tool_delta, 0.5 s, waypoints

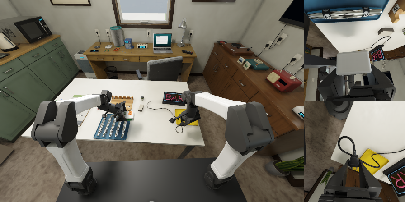R 212 615 341, 17 99 3, -36 3 93, 31. L -184 614 398, 78 62 8, -6 -5 100, 60. Camera 764, 0 75 66, 100 0 0

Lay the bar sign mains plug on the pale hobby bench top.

R490503601511500542490 L500500500500500500490
